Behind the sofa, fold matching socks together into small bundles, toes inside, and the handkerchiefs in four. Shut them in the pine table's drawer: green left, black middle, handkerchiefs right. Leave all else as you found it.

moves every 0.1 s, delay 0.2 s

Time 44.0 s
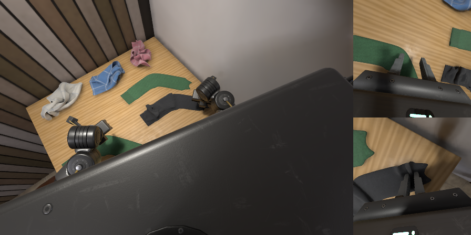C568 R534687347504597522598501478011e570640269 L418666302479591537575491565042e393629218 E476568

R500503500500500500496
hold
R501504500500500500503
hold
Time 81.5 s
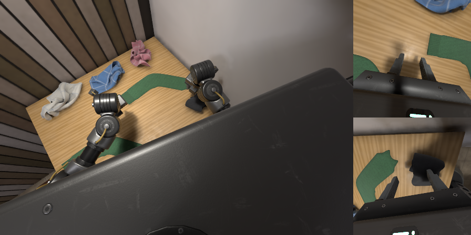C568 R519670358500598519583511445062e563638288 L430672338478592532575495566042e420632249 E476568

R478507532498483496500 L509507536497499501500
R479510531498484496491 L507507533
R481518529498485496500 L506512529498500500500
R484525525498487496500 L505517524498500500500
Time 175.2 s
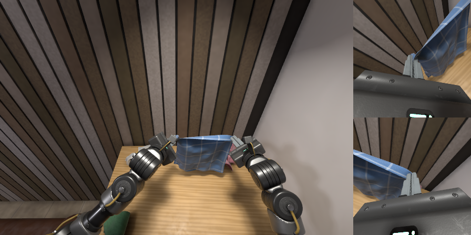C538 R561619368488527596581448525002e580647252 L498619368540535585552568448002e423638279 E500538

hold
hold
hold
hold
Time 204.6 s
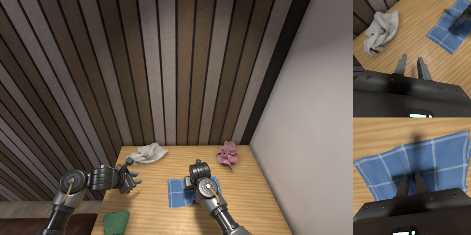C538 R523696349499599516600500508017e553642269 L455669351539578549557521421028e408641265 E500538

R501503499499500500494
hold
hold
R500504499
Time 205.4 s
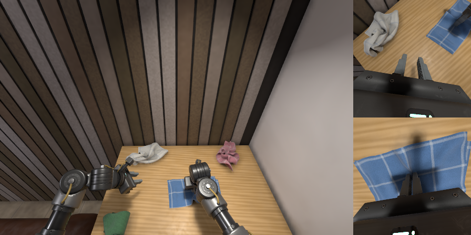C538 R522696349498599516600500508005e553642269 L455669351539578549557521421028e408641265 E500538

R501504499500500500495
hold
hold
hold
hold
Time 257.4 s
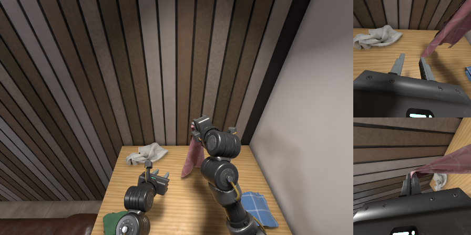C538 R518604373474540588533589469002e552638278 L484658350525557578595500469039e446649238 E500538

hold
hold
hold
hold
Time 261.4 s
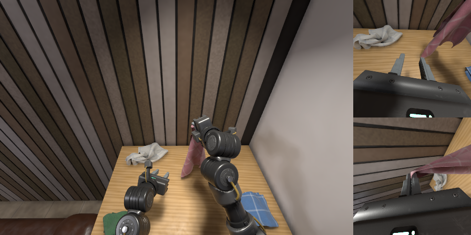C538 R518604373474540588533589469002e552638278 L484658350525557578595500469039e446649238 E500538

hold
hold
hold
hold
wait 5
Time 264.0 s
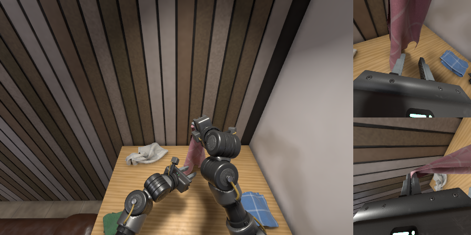C538 R518604373474540588533589469002e552638278 L519660355564548560568499427036e448646257 E500538

hold
L500499499
hold
L502500501
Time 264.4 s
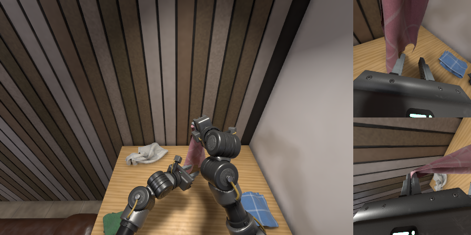C538 R518604373474540588533589469002e552638278 L521660356565547559567500426036e449646258 E500538

L504501504
L507502507
L511503509
L513503510500500500497
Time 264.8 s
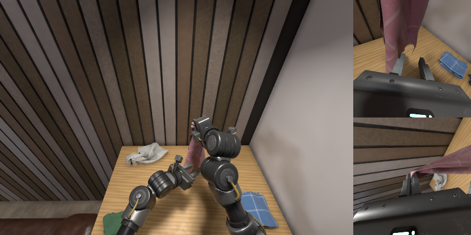C538 R518604373474540588533589469002e552638278 L522660357565547559567500426036e449645259 E500538

L514503511
L511503510e503495513
Re507499504 L509502508
L505501505
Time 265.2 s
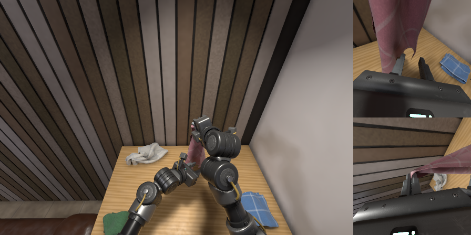C538 R518604373474540588533589469002e552638278 L528662361566547559567500426036e452643264 E500538

hold
hold
hold
hold
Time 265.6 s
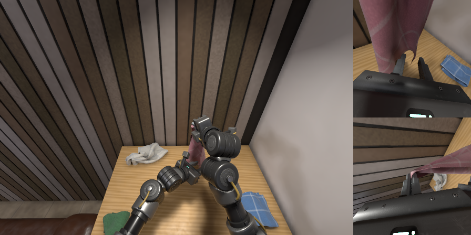C538 R518604373474540588533589469002e552638278 L529662363565547559567500426033e453643265 E500538

hold
hold
L500500500500500500467
hold
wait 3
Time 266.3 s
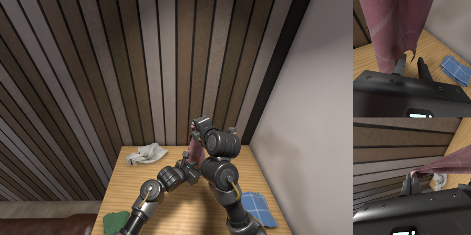C538 R518604373474540588533589469002e552638278 L529662363565547559567500426016e453643265 E500538

hold
hold
hold
R501500500500499497500 L497499497501501499500
R503500500501498493500 L494497493
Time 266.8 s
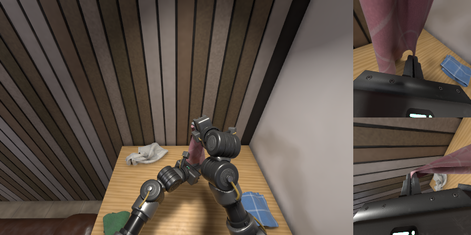C538 R518604373474540588533589469002e552638278 L529662363565547559567500426002e453643265 E500538

R507500500501497489500 L490495489502501498500
R509501499502496487500 L488493487503501498500
R510501499502496485500 L486492487504501498500
R509502498502495485500 L487490489504501499500
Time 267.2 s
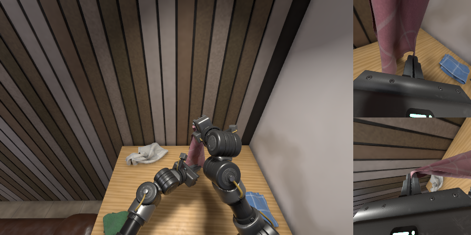C538 R520605373476542588546584472002e562637282 L525660359567544559566500425002e449645261 E500538

R511502499503495484500 L486490492504501500500
R510503499503494485500 L486490495503500500500
R512502500503495484500 L486490497503500501500
R512503499503495485500 L487489498504500502500
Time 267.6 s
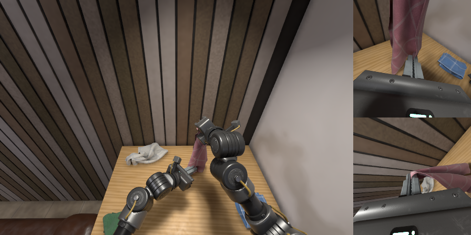C538 R525605373480543588565573479002e572635285 L520656355568541561566504425002e445646257 E500538

R515502501504495485500 L486489498504500503500
R514503500503494485500 L487489498503500504500
R514503500503495485500 L486488498503499505500
R516503500504495485500 L486486499504499505500
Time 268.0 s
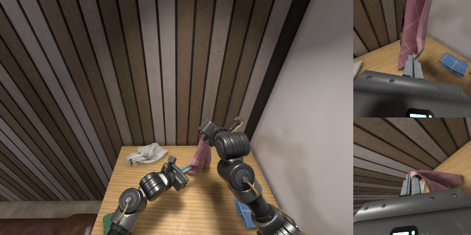C538 R530607373482544588580558488002e573637281 L514652354566540563565510425002e440647256 E500538

R517504500504495485500 L487486500504499506500
R516505499504495486500 L487487500504499507500
R514503500504496488500 L489489500503499506500
R510503500503497492500 L492492500502499504500
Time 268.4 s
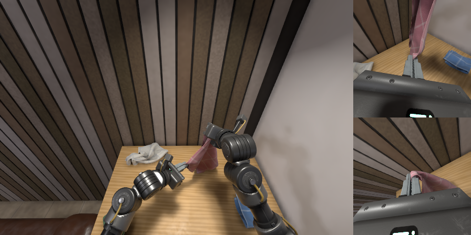C538 R537608373485542589591540497002e574639277 L509647354562542566565519427002e437647256 E500538

R506501501502499495500 L495495500501499502500
hold
R502500501500500499500
L500500500500500501500
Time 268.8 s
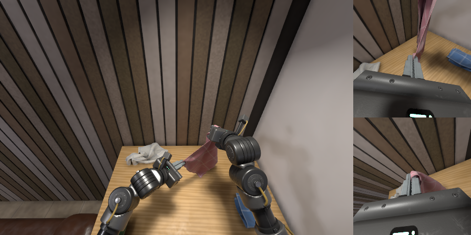C538 R539609373486541590594533500002e574640274 L507644354560543568565523428002e436647257 E500538

L499500499
L499500499
hold
hold
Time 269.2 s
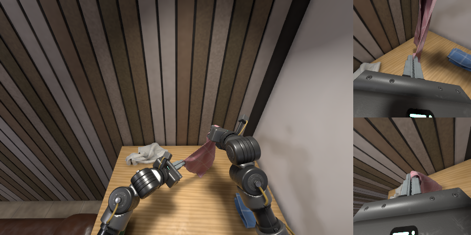C538 R539609373486541590594533500002e573641274 L507644354559544568565524428002e436647257 E500538

hold
hold
R500499499
hold
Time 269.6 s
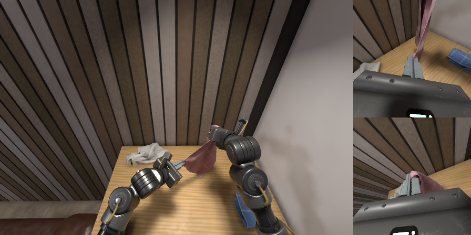C538 R539609373486541590594533500002e573641274 L507644354559544568565524428002e436647257 E500538

hold
hold
hold
hold
hold
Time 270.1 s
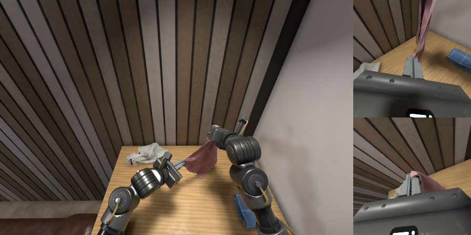C538 R539609373486541590594533500002e573641274 L507644354559544568565524428002e436647257 E500538

hold
hold
hold
hold
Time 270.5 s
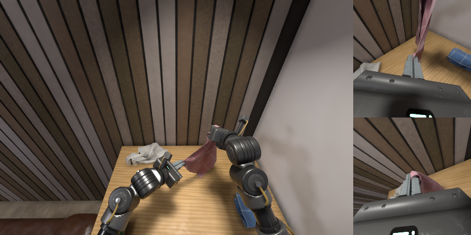C538 R539609373486541590594533500002e573641274 L507644354559544568565524428002e436647257 E500538

hold
hold
R501500500499501503500 L499499501
R501500500497503506500
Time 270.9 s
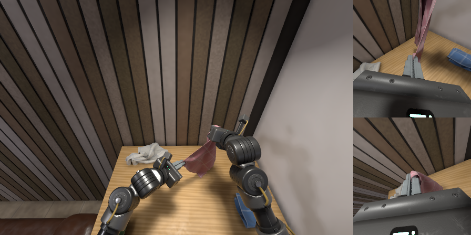C538 R539609373486541590594533500002e573641274 L507644354559544568565524428002e436647257 E500538

R502501500494505510500 L499497503501499501500
R504501500492507511500 L499496504502499502500
R503502500492507514500 L500495504502499502500
R505502500492508513500 L499496504502499502500
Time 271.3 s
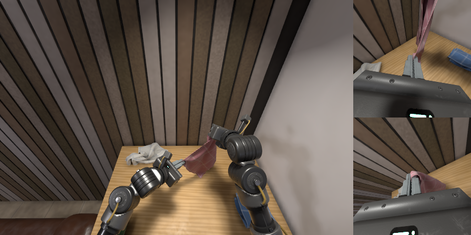C538 R540610373485546588589544492002e565641274 L507643355558544569565525429002e437647258 E500538

R503503500492508514500 L500496504502500503500
R505501500493509513500 L499495504502500502500
R504502500493509514500 L500495504502499502500
R505502500493509514500 L499495504502499502500
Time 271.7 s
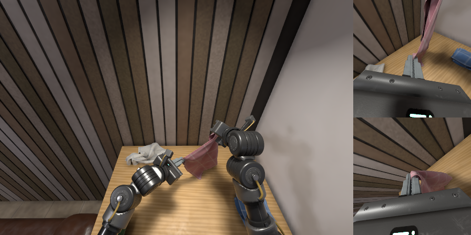C538 R541610373486552584578559477002e563639277 L506642357556544570565529430002e437646259 E500538

R505502500493509514500 L499495504502499503500
R503503499494509514500 L499494504502500503500
R504503500494510513500 L498494504502500503500
R505503500494510513500 L499494505502500503500
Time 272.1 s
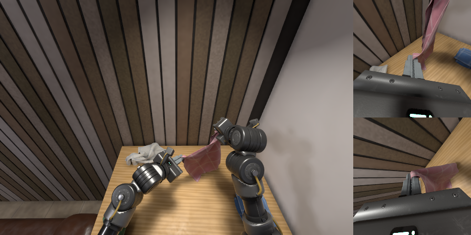C538 R543611373486557581561570462002e562638279 L506640359554544572564533431002e437646261 E500538

R506502500494510514500 L499495505502500503500
R506503500495510514500 L499494505502500503500
R506503500495510514500 L498494504502500503500
R506503500495510513500 L498493504503500503500
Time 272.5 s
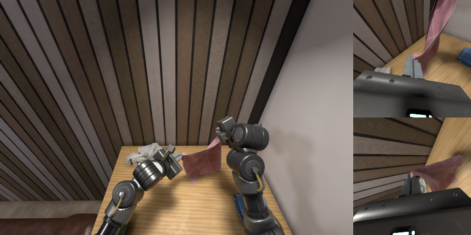C538 R545612373485561578540576449002e562637281 L505637361552544573563538432002e437645263 E500538

R506503500495510513500 L498493505503500503500
R507503500495510513500 L498493505502500503500
R507503500495511513500 L499493505502500503500
R506503500495511513500 L498493505502500503500
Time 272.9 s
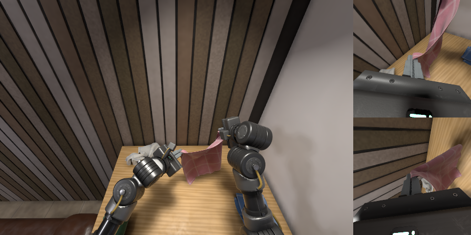C538 R548614373485563576518577439002e561637282 L505635363551544574561542433002e437644266 E500538

R506503500495511513500 L498493504502500504500
R505503500496511514500 L498494504502500504500
R505503500496511513500 L498494504503499503500
R505504499496512513500 L498493505503499503500
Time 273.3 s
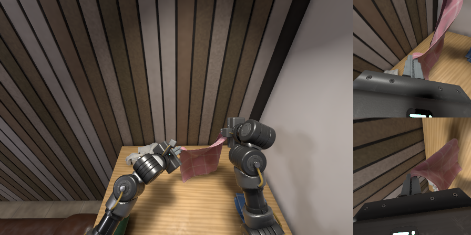C538 R550615373484565574493574433002e561636283 L504632364548544575559547434002e436643268 E500538

R505503499496512512500 L499493505502500503500
R505504500496512512500 L499493505502500503500
R505503500496512511500 L499494504502499503500
R504503500496513511500 L498493504502499504500
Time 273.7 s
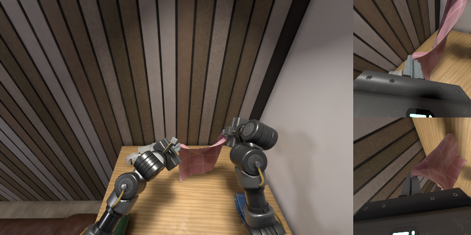C538 R552617373485567573470567432002e563636283 L503629366546544577557552436002e435642271 E500538

R504503500496513510500 L498493504502500504500
R504503500497513510500 L498493504502500503500
R504503500497513510500 L498494504501499503500
R504503500497513510500 L498494504501499503500
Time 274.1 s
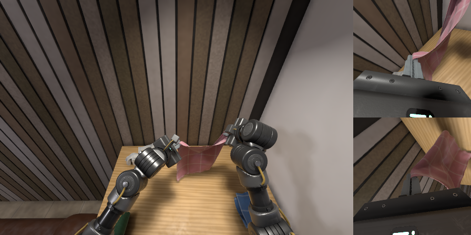C538 R554618373488568572448557437002e570635284 L503627368543544579555556438002e435641274 E500538

R504503500498513510500 L498495504502500503500
R504503499498513510500 L498495504502500503500
R503503499499513511500 L498495504502500503500
R503503500500513511500 L498495504502499503500
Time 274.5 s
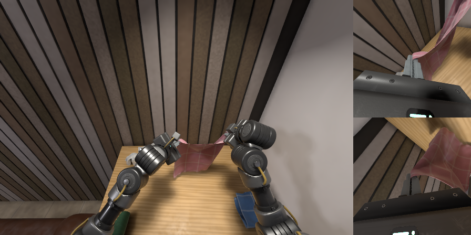C538 R556619373492570571428545448002e575635284 L502624370541544580553560440002e434640277 E500538

R504503500501513511500 L497496504502499502500
R504502500502513511500 L498496504502500502500
R503502500503513511500 L498496503502500502500
R503502500503512511500 L498497503502500502500
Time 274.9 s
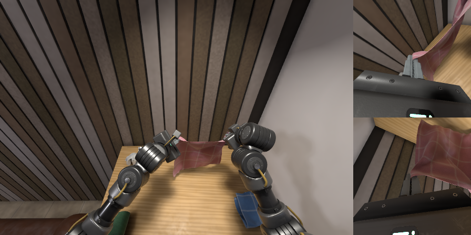C538 R557621373494568573415535461002e578635283 L501623372539543581551563442002e432638279 E500538

R503502499503510509500 L498497502
R502502499503507507500 L498498502501500501500
R501501500502504504500
hold
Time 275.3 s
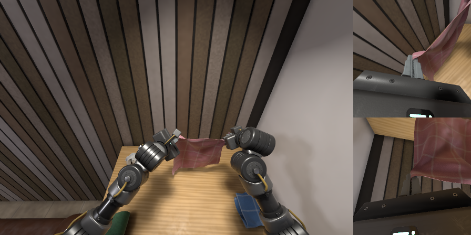C538 R558621373496564577406523476002e579636281 L500622373538542582550565443002e431637281 E500538

hold
hold
hold
hold
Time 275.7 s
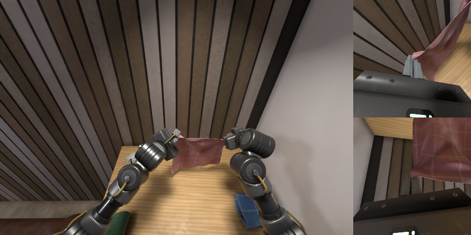C538 R558622373496563577406523477002e578636281 L500622373538542582550565443002e431637281 E500538

hold
hold
hold
hold
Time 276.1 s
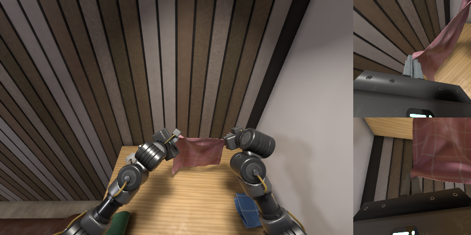C538 R558621373496563577406523477002e578636281 L500622373538542582550565443002e431637281 E500538

hold
hold
hold
hold
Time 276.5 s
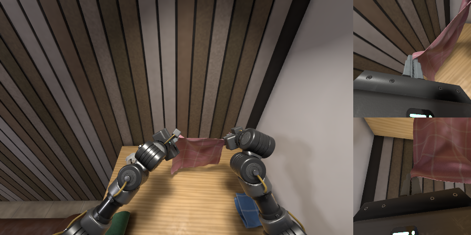C538 R558621373496563577406523477002e578636281 L500622373538542582550565443002e431637281 E500538

hold
hold
hold
hold
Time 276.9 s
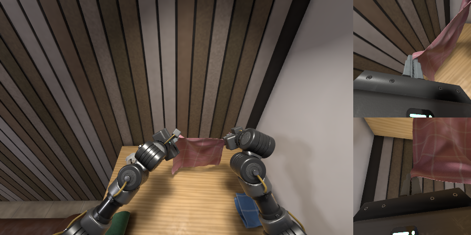C538 R558621373496563577406523477002e578636281 L500622373538542582550565443002e431637281 E500538

hold
R500501500 L500501499
R500507499499500500500 L499507499498500501500
R500514497497500499500 L497514498495501503500
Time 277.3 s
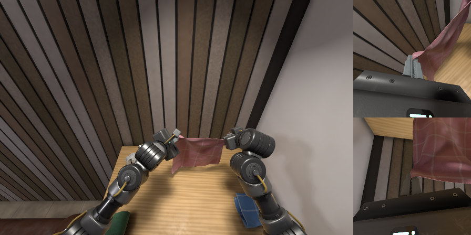C538 R558622373496563577406523477002e578636281 L500622373538542582550565443002e431637281 E500538

R500523494496501499500 L496523495492502504500
R501530491496501499500 L495529491490502504500
R500533487496500500500 L495531486491502503500
R499531483496500500500 L495530483492503502500e513511478
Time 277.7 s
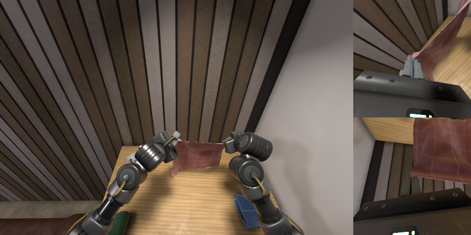C538 R558630371497567574406523476002e576639276 L499630371538552577546562436002e434639277 E500538

R499528480496500500500 L495528480494504501500e512511475
R501526477497500500500 L497526477495504501500
R500524474497500500500 L498524474496504500500
R499521473497500500500 L498520473497504499500
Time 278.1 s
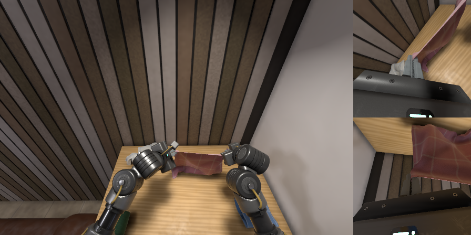C538 R558642363497571571406521474002e571644266 L497642363540559570542556428002e438644268 E500538

R500515476 L499515476499503498500
R499510482 L499510483500502498500
R500505491 L499506491
R500502497 L499502497500501499500
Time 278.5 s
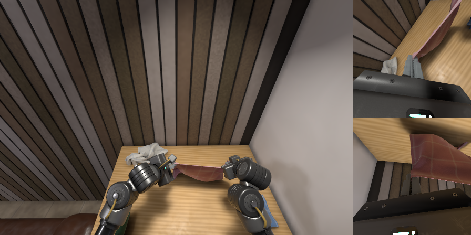C538 R557649354497572569406521474002e575647257 L497649354544560567539554425002e436647259 E500538

hold
hold
hold
hold
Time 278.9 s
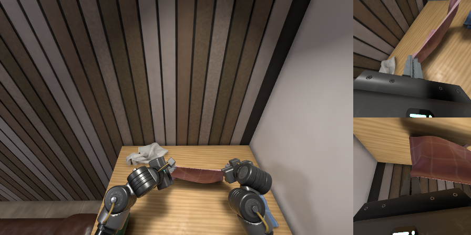C538 R557649353497573569406520474002e576647255 L497649353545560566539553425002e436647257 E500538

hold
hold
hold
hold
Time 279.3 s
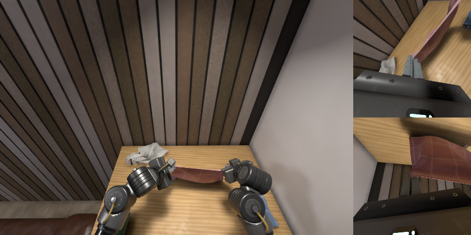C538 R557649353497573569406521474002e576647256 L497649353545560566539553425002e436647257 E500538

hold
R501503496499500500500 L499503496500500501500
R501508491 L499508491
R501514485499500499500 L499514485499501501500
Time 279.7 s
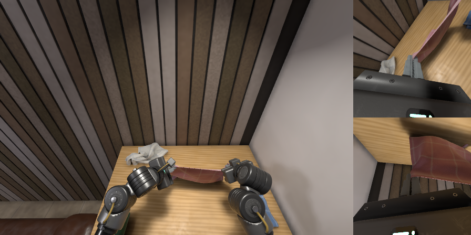C538 R557650352497573568406520474002e576647255 L497650352545560566539553425002e436647257 E500538

R500517481499501499500 L499517481499502501500
R500520478498501498500e512503477 L499519479499502501500
R501520478e509502475 L499520478499502501500
R501521478498500498500e502503473 L499521478499501501500
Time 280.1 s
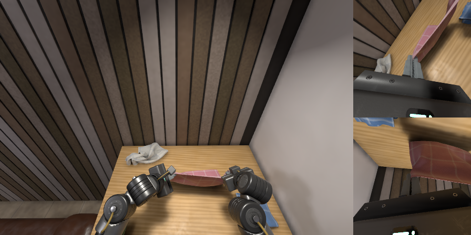C538 R557658344498574567406521474002e576648247 L497658344546562564536553423002e432649250 E500538

R501521478498501499500e494503471 L499520478499501501500
R500520478498501499500 L498521478499501501500
R500519478498500499500 L498520478499502501500
R501516482498500499500 L499516482
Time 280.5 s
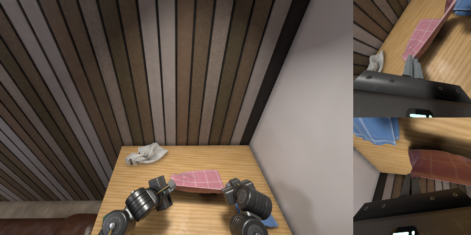C538 R557665336500576565406522474002e575649235 L497665336546563562534552422002e429650241 E500538

R501513487 L500511487500501501500
R501507494 L500507493
hold
R500500500
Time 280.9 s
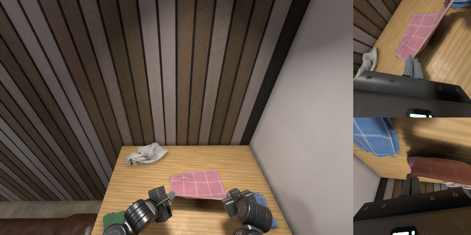C538 R557670331500577563406522474002e572649227 L497670331546564561532552421002e427650236 E500538

hold
hold
hold
R501503495499500500500 L499502495499501501500
R501507488498500500500 L499506488498501502500
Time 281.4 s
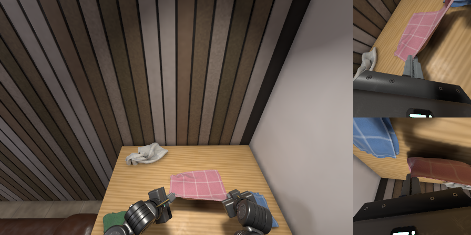C538 R557670330500577564406522474002e572649226 L497670330546564561532552421002e427650235 E500538

R500512479496500500500 L499511479497501502500e499500484
R500514472495500501500 L499514472497502503500e498499479
R501516469495499501500 L499516469496502504500
R501517469495499501500 L499516469496502504500
